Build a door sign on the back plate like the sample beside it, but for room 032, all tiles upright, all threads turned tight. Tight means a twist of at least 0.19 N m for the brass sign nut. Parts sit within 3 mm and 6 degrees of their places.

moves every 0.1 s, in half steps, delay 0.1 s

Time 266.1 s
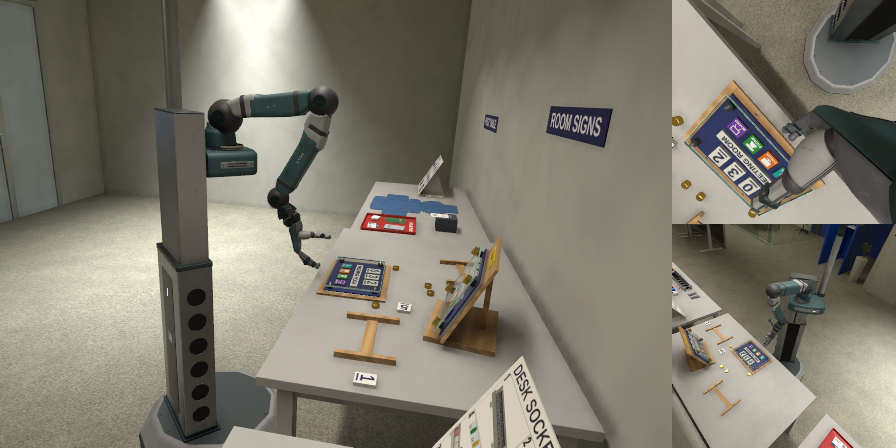C516 R498623609594531488468595495096t516489623i523601626m506603625e494499613

hold
hold
R512502490489488502500t500516502i501493500m500490500
R525504478479476504500t500518502i501491500m500488500
R537506466466464508500t499516501m500488500
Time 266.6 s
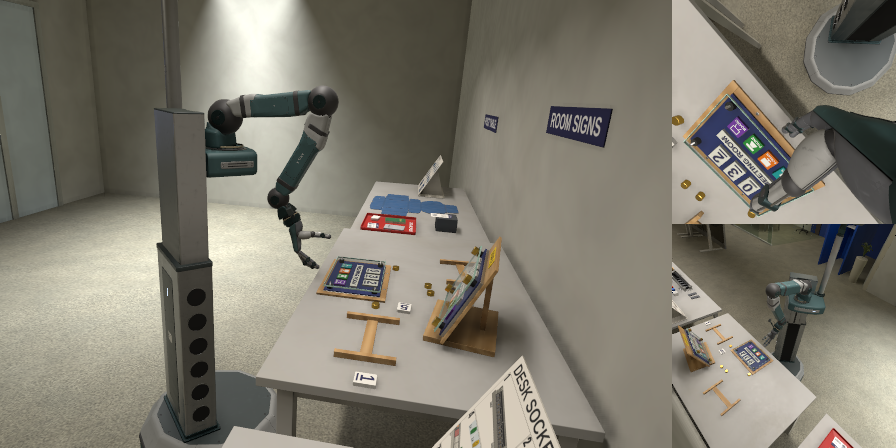C516 R499623608594532491468594489087t516496624i524597626m506600625e493499611

R545508458459454511500t499512500i500492499m500488500
R548508452455450514500t500512500i500490500m500488500
R549506448454448516500t500513500i500490500m500488500
R547506448456448516500t500510500i500489500m500488500
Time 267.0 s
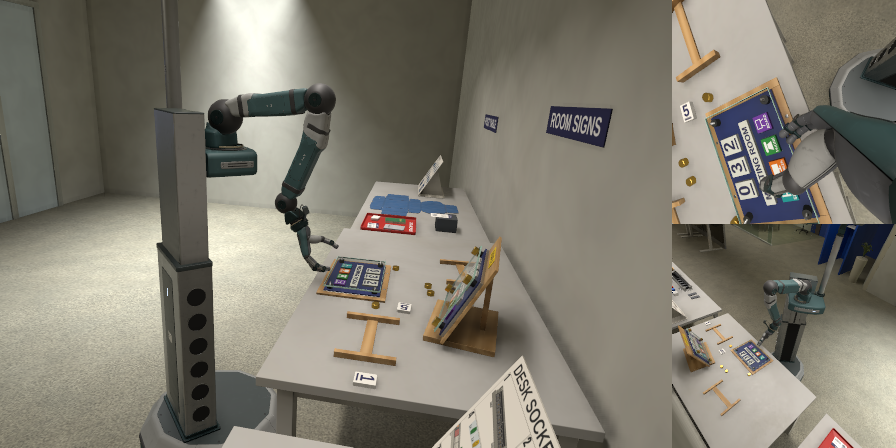C516 R508625601591539511470583453057t515513625i524585626m506585625e490496603

R547506448456448516500t500502500i500489500m500489500
R547506448456448518500t500502500i500495500m500495500
R545506447458448518500t500499500m500499500
R543504447458448518500t501510498i499495499m500496499
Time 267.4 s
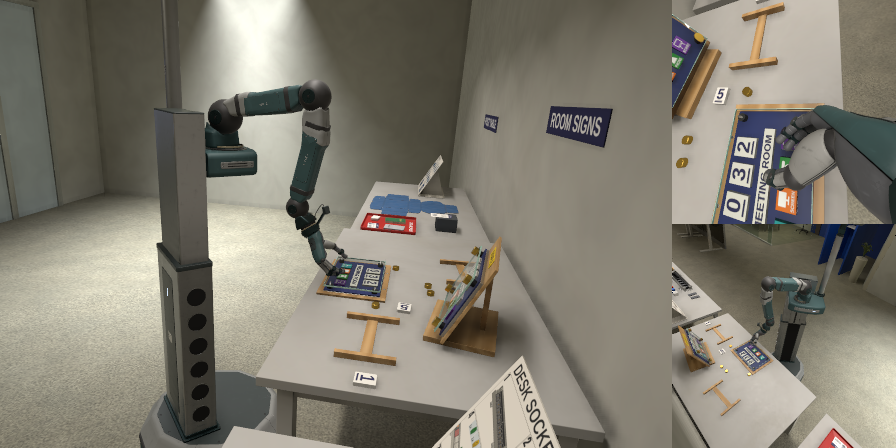C516 R518627591578556528485560422040t515519625i524575626m506574625e487494596

R543504447460446519500t500502500i500497500m500498500
R543504447459446521500t501509498i500494499m500495499
R541506447459446521500t500497500i500501500m500501500
R541506447459444521500i500501500
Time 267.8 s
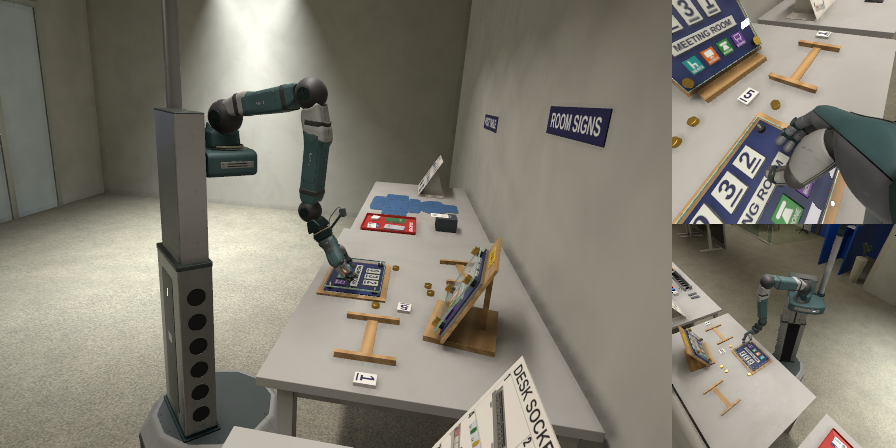C516 R526629581556575535511535407029t516526624i524570625m506570625e484494592

R538506448461446521500t499495501
R538506448461446521500
R536506448461444521500
R534506448461444521500
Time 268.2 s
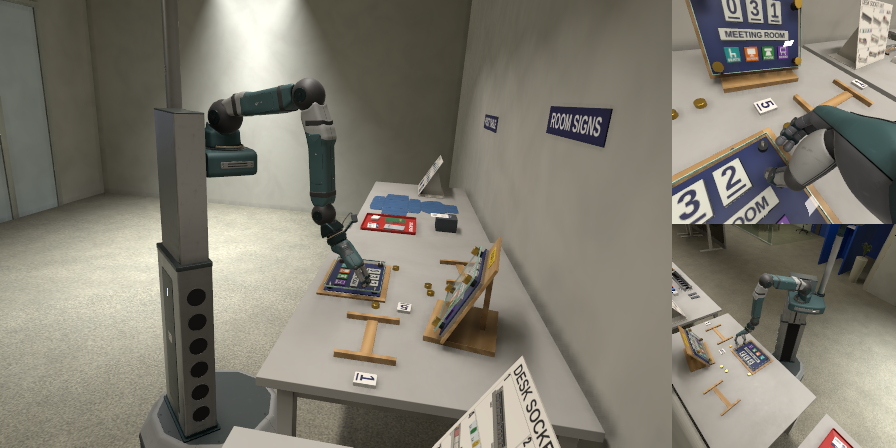C516 R533631570531590529544514411036t515521624i524572625m506572625e483496589

R534504448461444521500
R533506447463446521500
R528508450466448520500
R522514461472460517500
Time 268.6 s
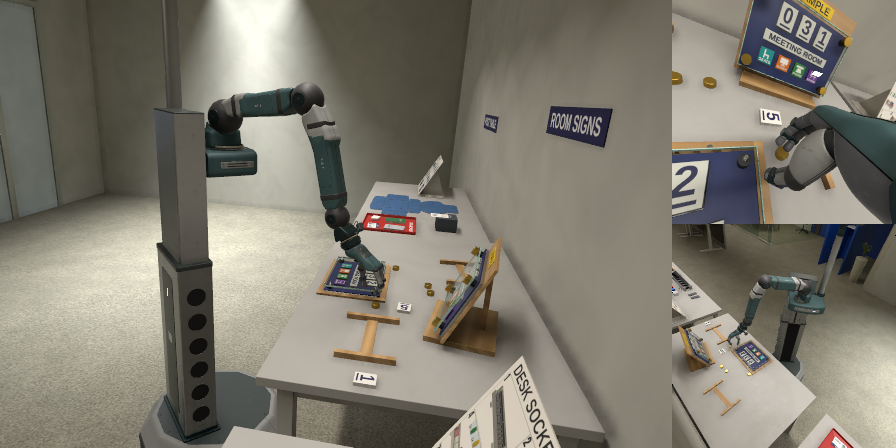C516 R539633559508599512573502432036t515521624i524572625m506573625e483499587

R513518474480472510500
R507512487489484506500
hold
R500500498
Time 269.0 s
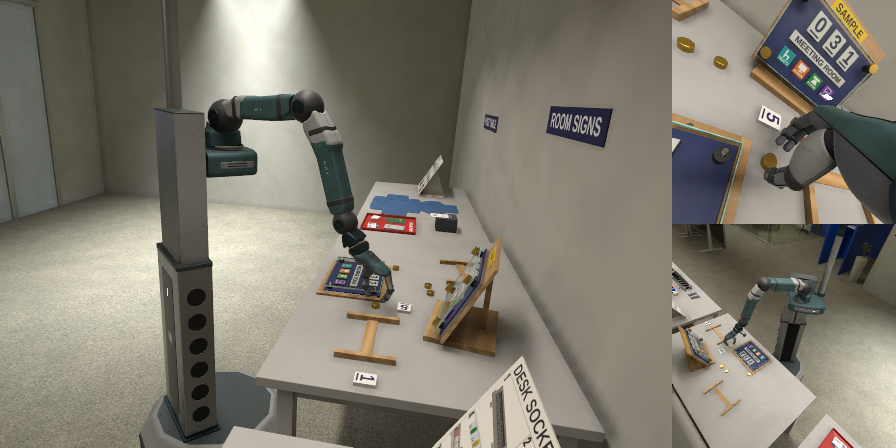C516 R541635553500600500585500447036t515521624i524572625m506573625e483503586

R500500500
R500502500
R500512500500502498500
R500526498
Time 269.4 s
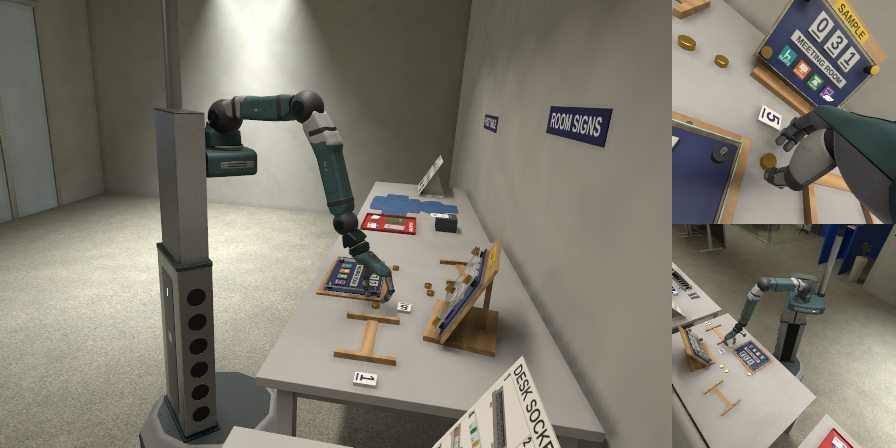C516 R541636553500600500584500446036t515521624i524572625m506573625e483504586

R500530500
R500528500
hold
R498506500
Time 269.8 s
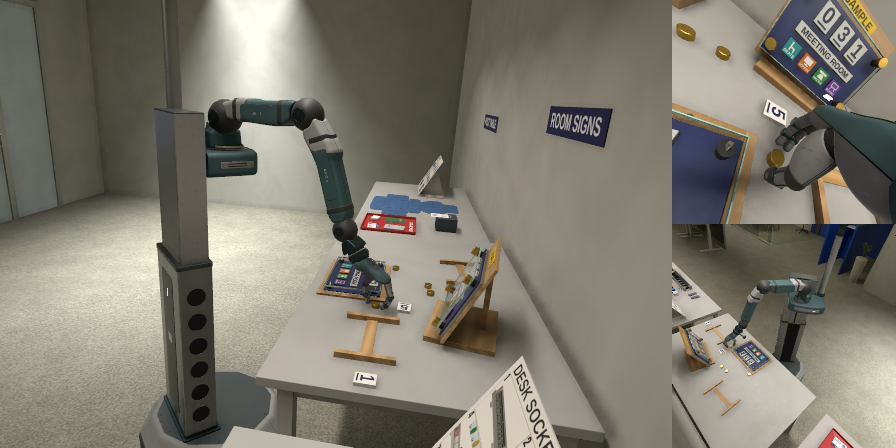C516 R541642553500600500584500446036t515521624i524572625m506573625e484509585

hold
hold
Rt500506500i500495500m500496500
hold
Ri500495500m500496500
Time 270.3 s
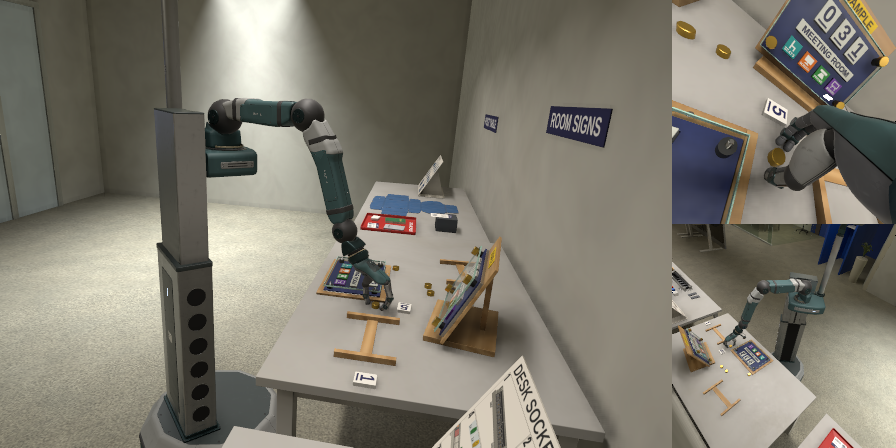C516 R541642553500600500584500446031t515523624i524569625m506571625e484509585

Rt500505500i500495500m500496500
Rt500504500i500495500m500496500
Rt500504500i500495500m500496500
Rt500499500i500499500m500496500
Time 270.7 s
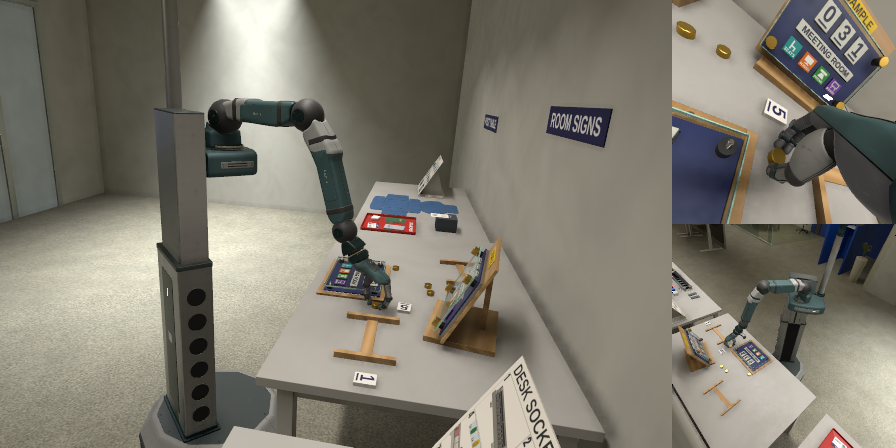C516 R541642553500600500584500446022t515528625i524564626m506566625e484509585

Rm500496501
Ri500501500m500496501
Rt500501500m500498500
Rt500506499i500497499m500499499
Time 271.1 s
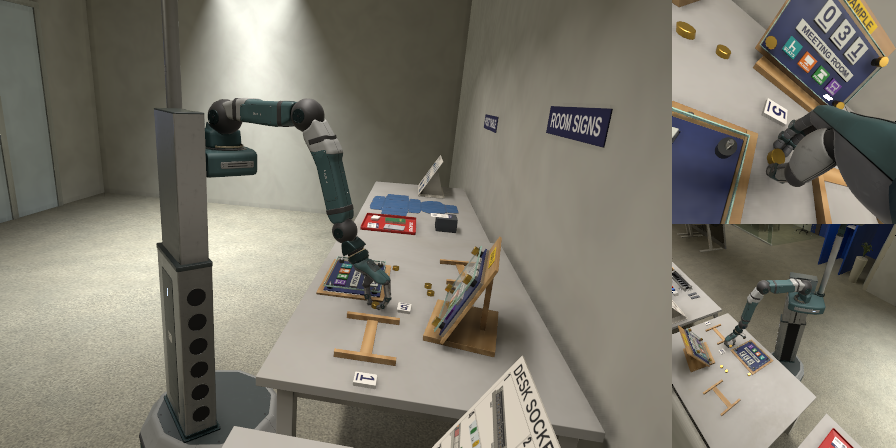C516 R541641553500600500584500446021t515527625i524564626m506562626e484509585

Rt501511498i499494499m500497498
R500496500t501512497i499494498m500496498
R502472500t501512497i499494499m500495498
R501444506i499494498
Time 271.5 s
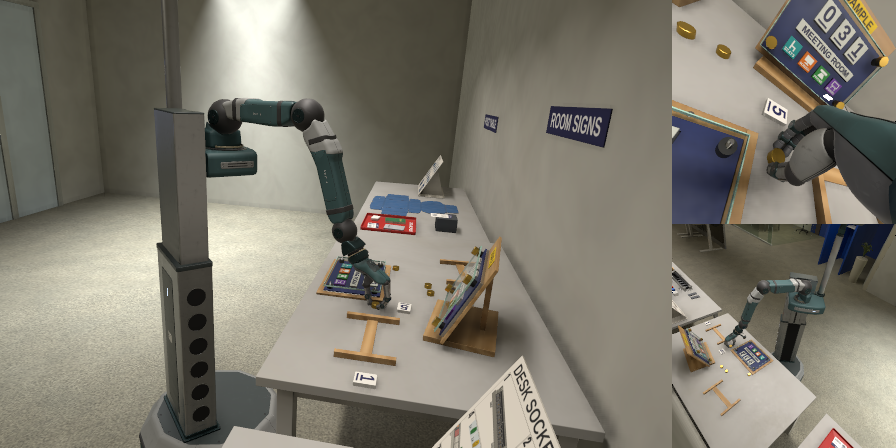C516 R541641553500600500584500446018t515529624i524563625m506562625e484507585

R501432535500494500500i499493498m500494498
R499440567500488500500t501512497
R498466595500484500500
R493488609500482500500
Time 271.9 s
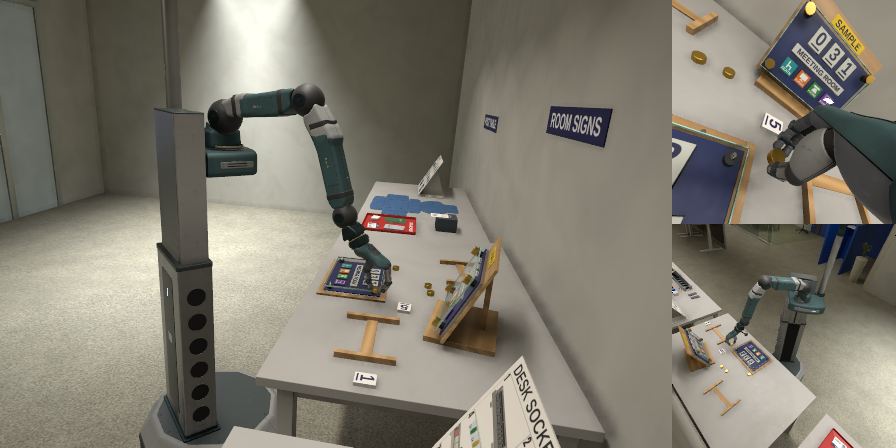C516 R541629562501600500587499450017t515529624i524562625m507561625e484494591

R488498616502480500500
R486500615502480500500
R480500616500480500500
R474500613500480500500
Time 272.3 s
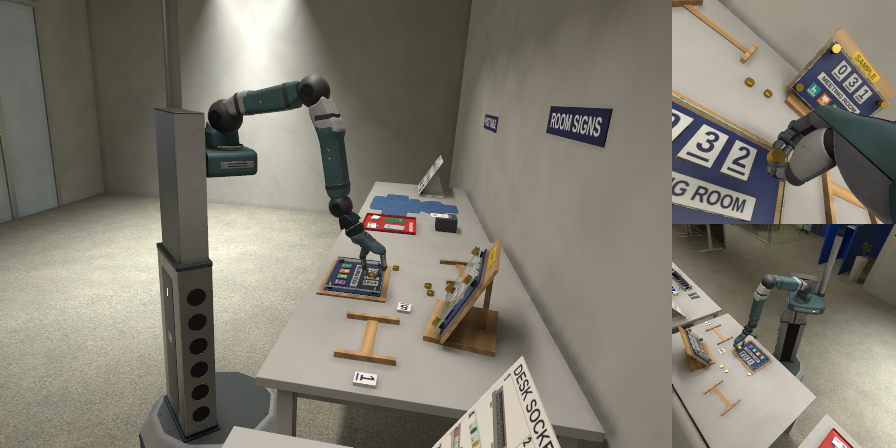C516 R539628585501600500593499462017t515529624i524562625m507561625e488491602

R470498612500478500500
R464500611502478500500
R459502610502478500500
R453500607502478500500
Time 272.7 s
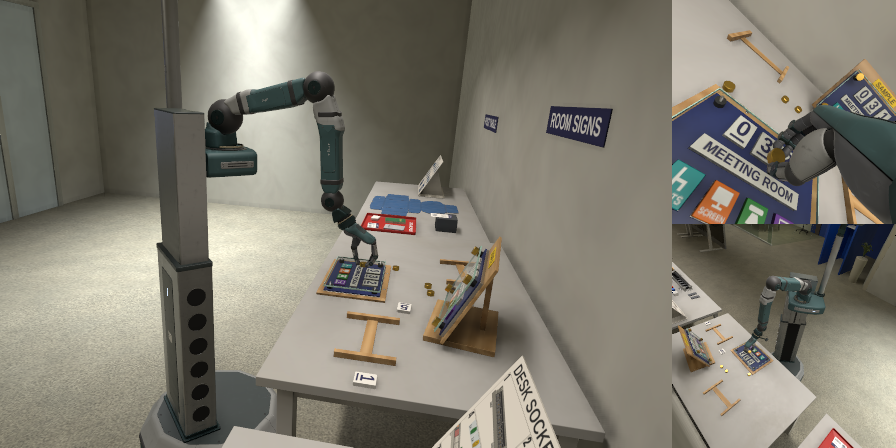C516 R532628607501600500597499477017t515529624i524562625m507561625e491488614

R447500604502478500500
R445502597502478500500
R452508578500482500500
R465512556500486500500
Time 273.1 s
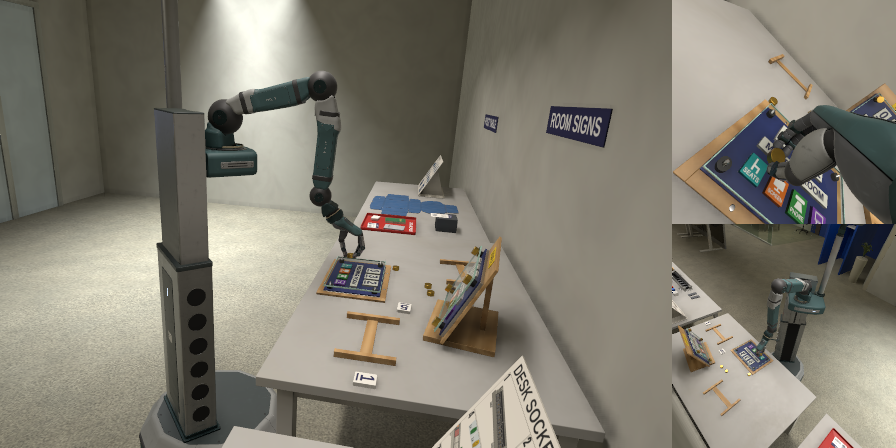C516 R521628626501600500600499492017t515529624i524562625m507561625e493488626

R482510531
R491506513
hold
hold
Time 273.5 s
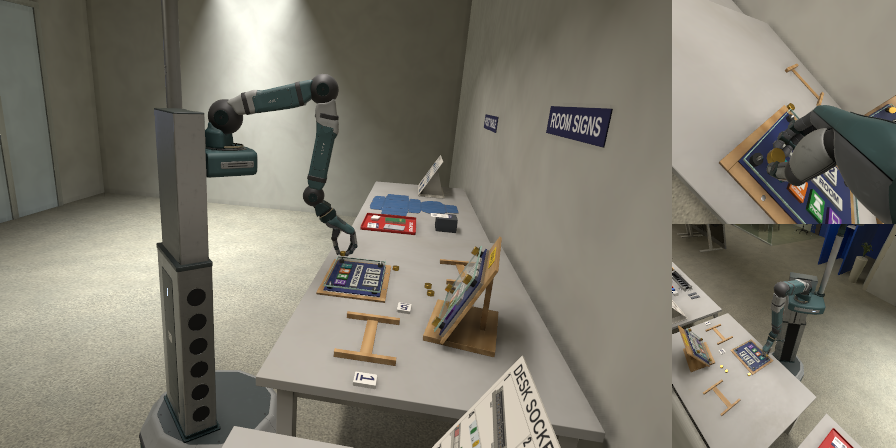C516 R517630632501600500600499496017t515529624i524562625m507561625e493490629

hold
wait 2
R502500502500500500500
hold
hold
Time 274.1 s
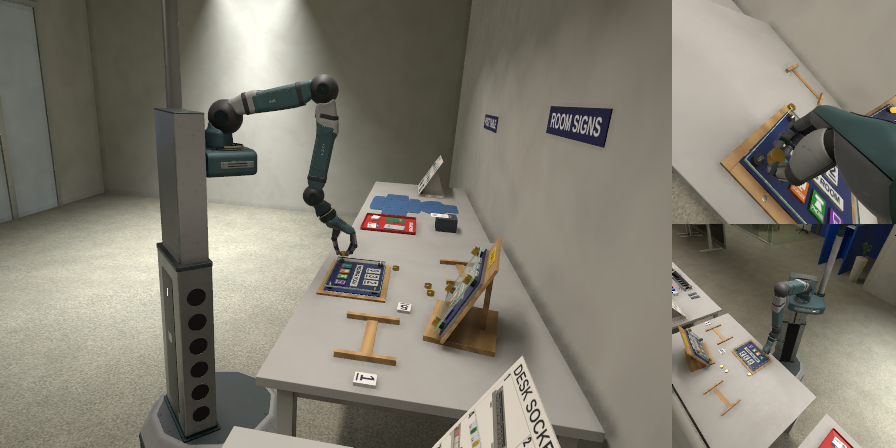C516 R517630632501600500600499497017t515529624i524562625m507561625e493490629

hold
R496504509500496502500
R495508517500494502500
R497512518500494502500
R498512510
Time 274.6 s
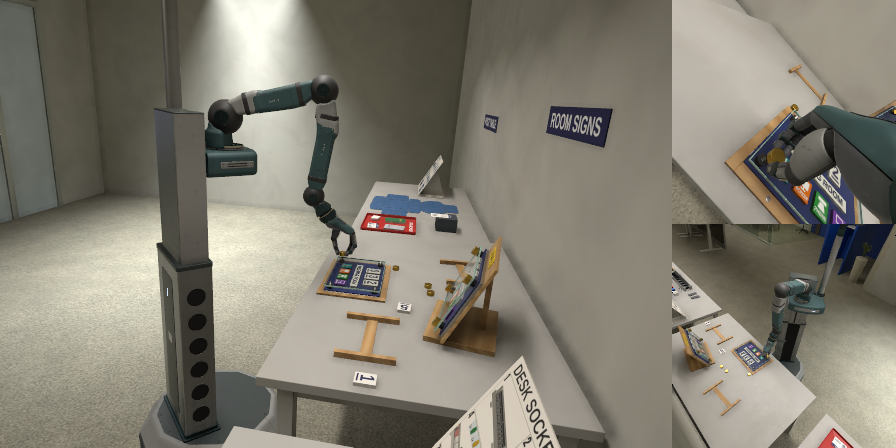C516 R517631634500600500600500499017t515529624i524562625m507561625e494491631

R499510504
hold
R502502500
R502500498
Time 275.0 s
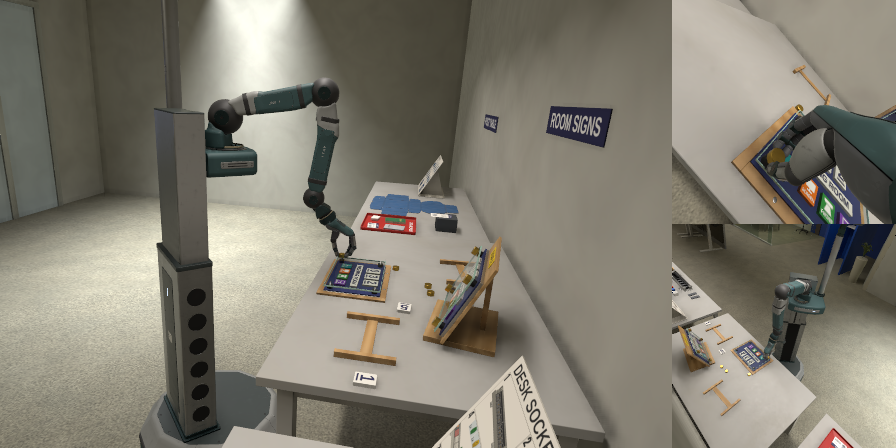C516 R517633635499600500600501500017t515529624i524562625m507561625e494492631

R502500500
R502500502
R499500504
R497500504
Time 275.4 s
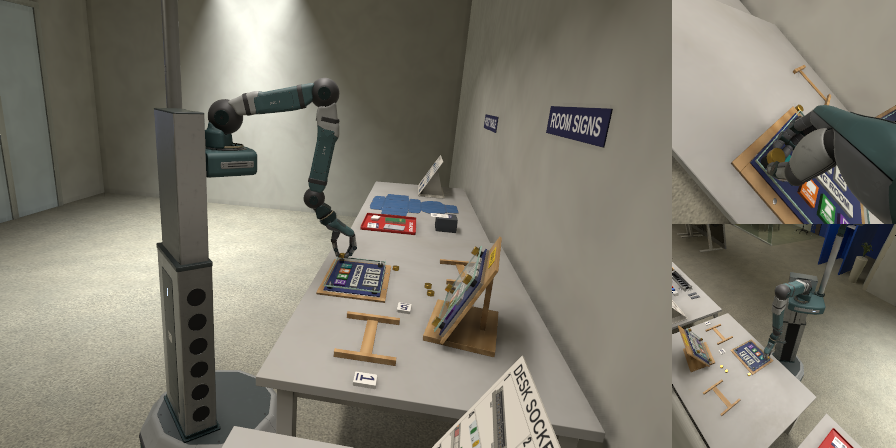C516 R517633635499600500600501500017t515529624i524562625m507561625e494492631

R496500501t503513496
R494500497
R497500495
R501500496
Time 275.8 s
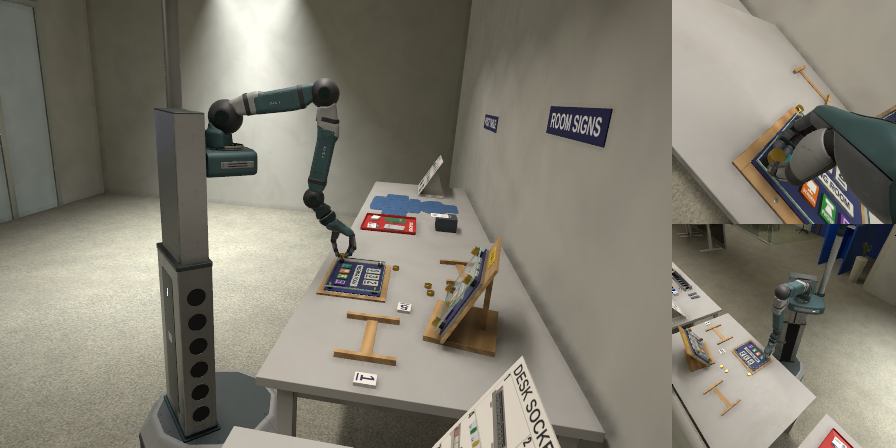C516 R517633635500600500600500500017t515530624i524563626m507562626e494493631

Rt501511497i499492498m499494497
R500502502
hold
R500502502
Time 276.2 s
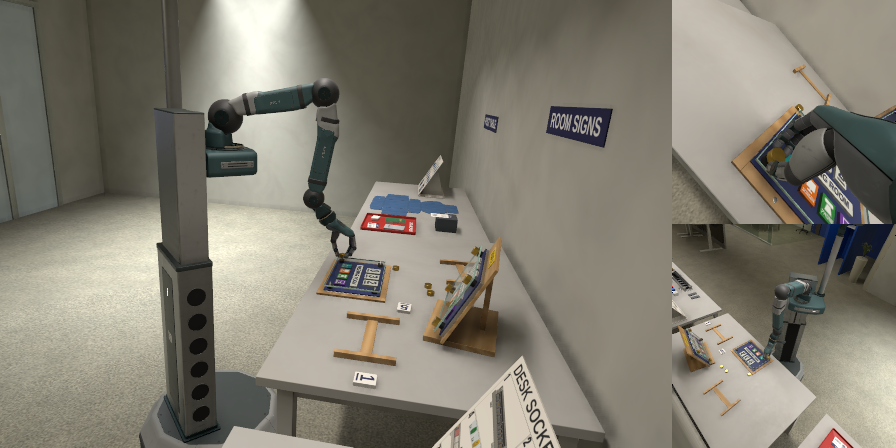C516 R517634635500600500600500500017t516530624i525563626m506561625e494493631

R500502500
hold
hold
Rt501509498i499494498m500496498
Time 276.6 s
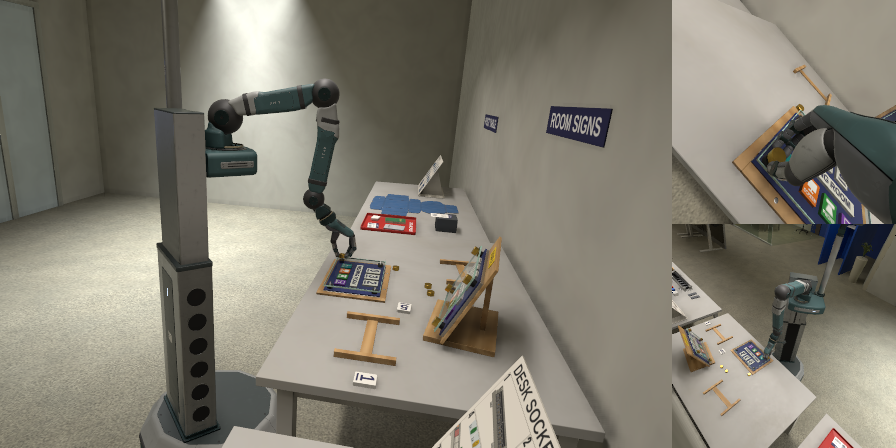C516 R517634635500600500600500500017t516530624i525563626m506561625e494493631

Rt500503500i500498500m500499500
Rt500499500i500501500m500501500
Rt500497500i500504500m500503500
Rt500495500i500505500m500505500
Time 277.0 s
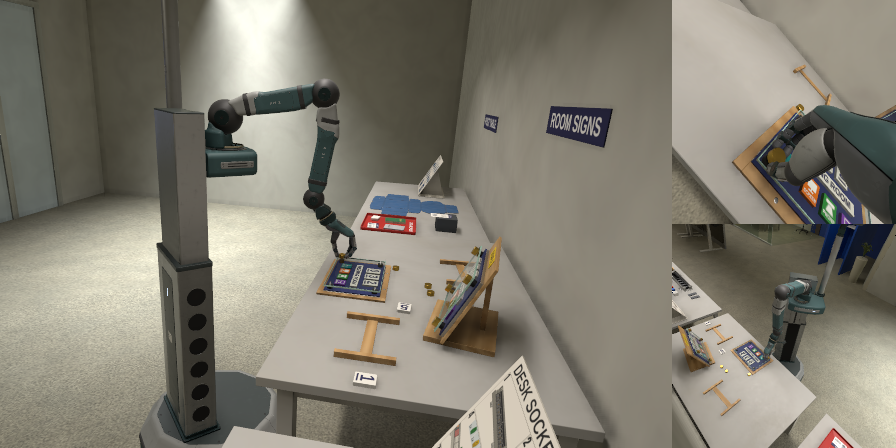C516 R517634635499600500600501500021t515528624i525564626m506563625e494493631

Rt500493500i499508500m500508500
Rt500497500i499505500
Rm500503500
hold
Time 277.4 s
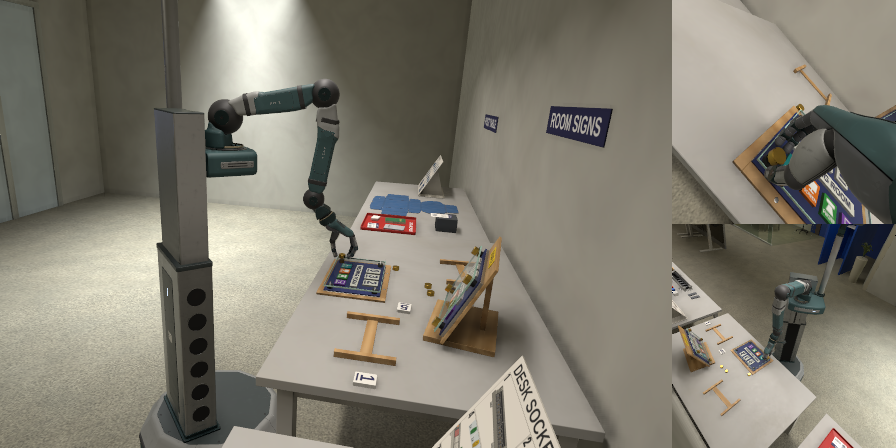C516 R517634635499600500600501500032t515523624i524571626m506570625e494493631

Ri500499500
R500498500
hold
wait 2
R482500476500506500500
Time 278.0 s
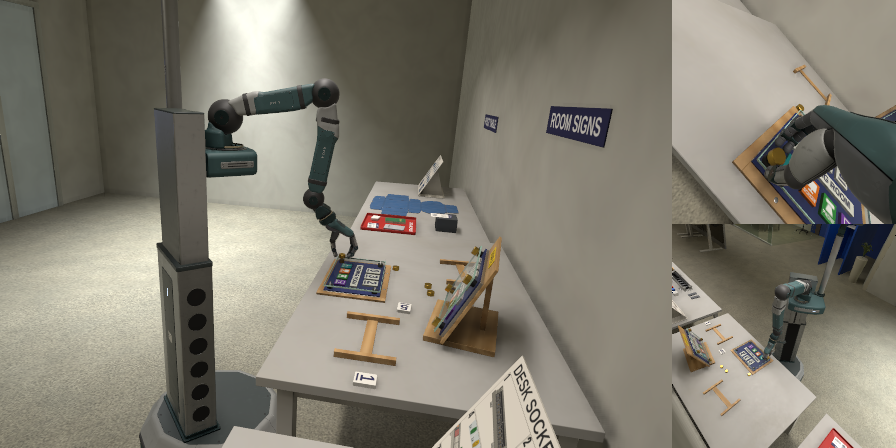C516 R517634635499600500600501500032t515523624i524570626m506570625e494493631

R474500456500512498500
R511500463
R554500492500500500500
R554500545500486500500
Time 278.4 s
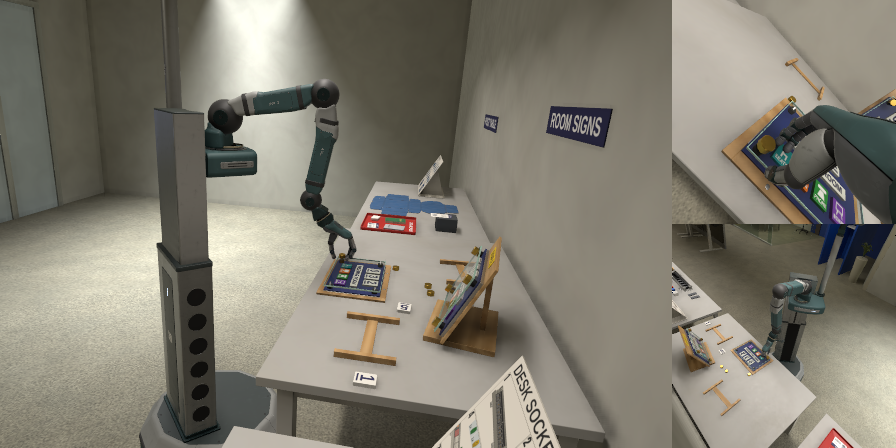C516 R519634630500600500600500495032t515523624i524570626m506570625e494493627

R517500583500478500500
R462500568500482500500
R434498524500494498500t515508501
R445500459500512500500t506506500
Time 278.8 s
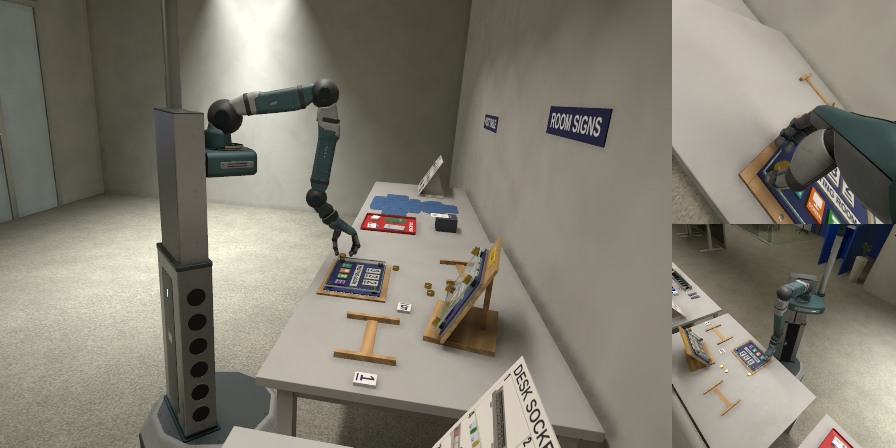C516 R515634641500600499600500506033t515522625i524570626m506570625e494493635

R485500418502524500500t501502500
R532502431502520502500
R562500473500506502500t499499500i498493499m500495499
R554498539498488500500i499497499
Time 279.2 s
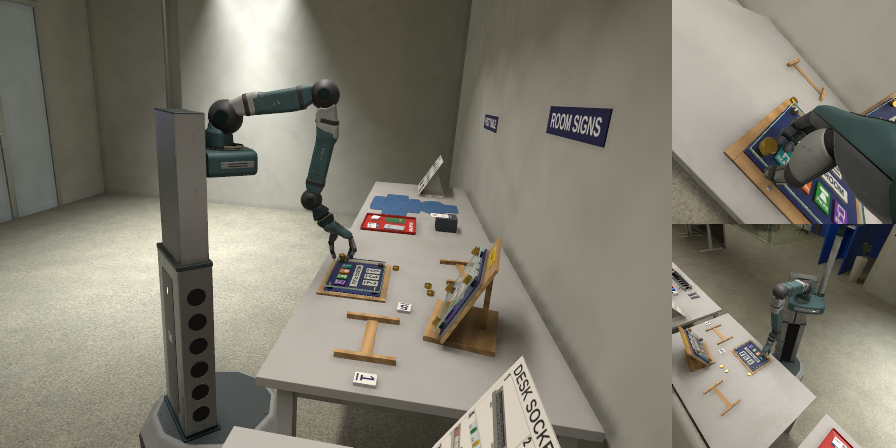C516 R519634630500600500600500495032t516524625i524571626m506570625e494493628

R517500581498478500500
R463500566500482500500t504502500m500501500
R435500522500496498500t511510500i500501500m500501500
R445500459502512500500
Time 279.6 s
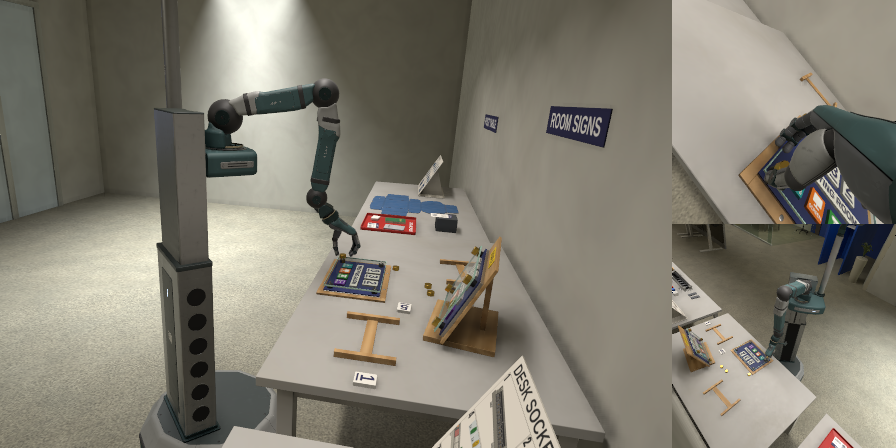C516 R515634641500600499600500506033t515522625i524570625m506570625e494493635

R483500417502524500500t501501500
R534502431m499492498
R562502473500506500500t499499500i498493500m499494499
R554498539500488500500i499496500m500498500
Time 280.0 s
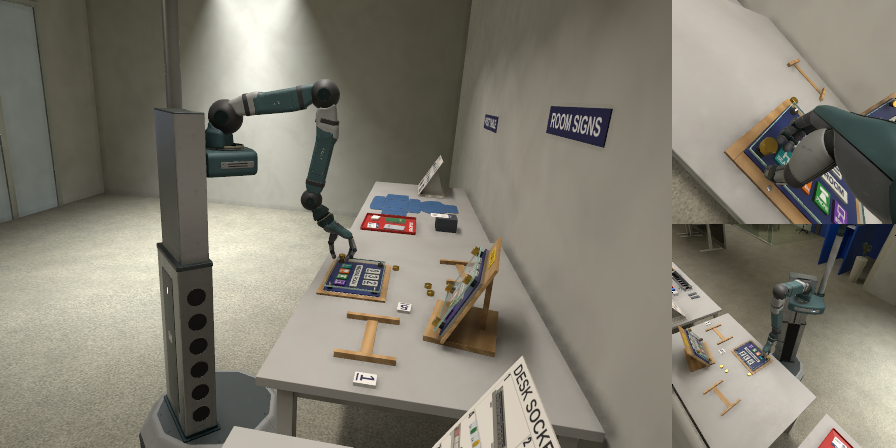C516 R519634630500600500600500496032t516524625i524571626m506570625e494493628

R515500580500478500500i500499500
R465500567500482500500m500501500
R435498522500494498500t512509500
R445500457500512500500t504505500
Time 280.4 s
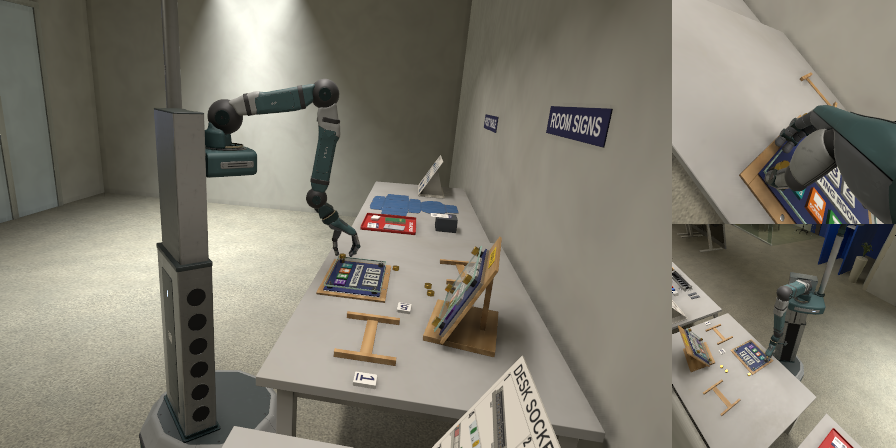C516 R515634641500600499600500506033t515522625i524570626m506570625e494493635

R485500418502524500500t501502500
R532502431t499500500m499492498
R562502473500506500500i498493499m500494499
R554500539500488500500m500498500
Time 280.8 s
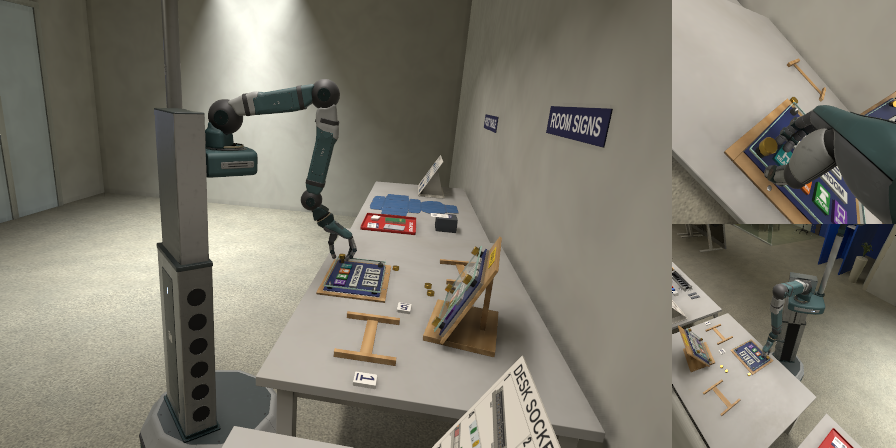C516 R519634630500600500600500495032t515523625i524571626m507570625e494493628

R515500580500478500500
R463498566500482500500m500501500
R437498522500494498500t512509500
R447500459500512500500
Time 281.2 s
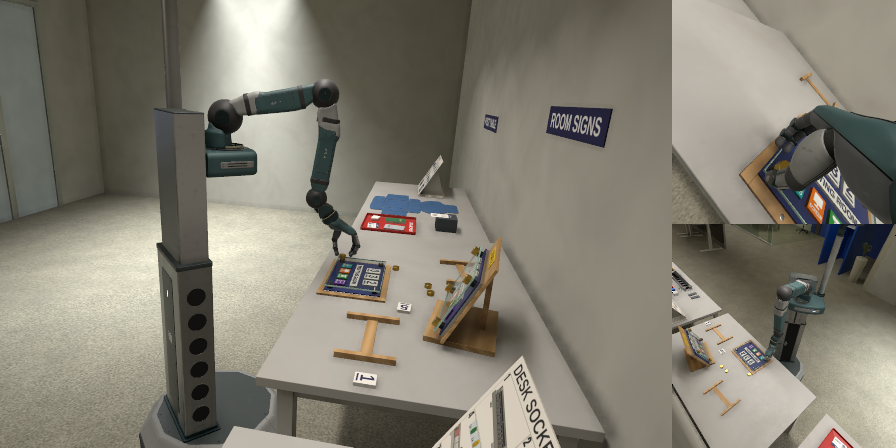C516 R515634641500600499600500506033t515522625i524570625m507570625e494493635

R485500418502524500500t501502500
R532502429502520502500t499500500m498492498
R560502473500506502500
R554500539498488500500m500499500
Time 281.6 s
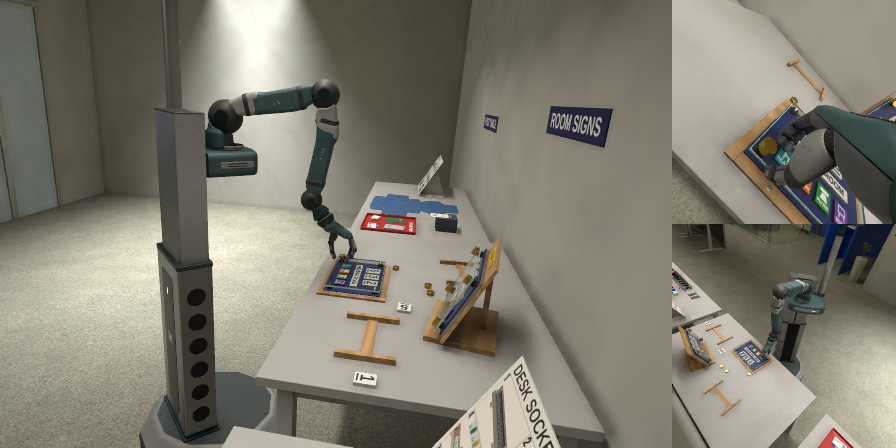C516 R519634630500600500600500495031t515524624i524571625m506570625e494493628

R515500582498478500500
R463500566500482500500
R437498522500496498500t512509500
R445500457502512498500
